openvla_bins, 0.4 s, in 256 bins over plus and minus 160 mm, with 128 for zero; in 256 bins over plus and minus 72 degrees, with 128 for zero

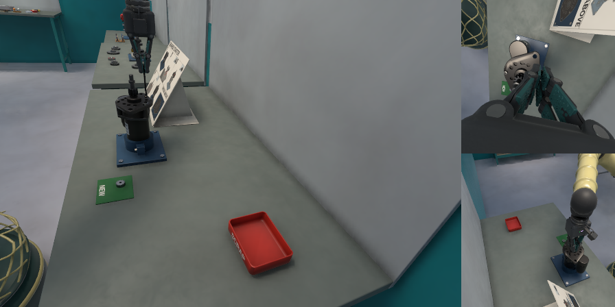R -267 -270 744, -9 85 52, 94 -10 32, 4. Base. Camera 464, 9 -84 -53

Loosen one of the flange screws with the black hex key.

122 130 123 135 69 92 0 128 128 128
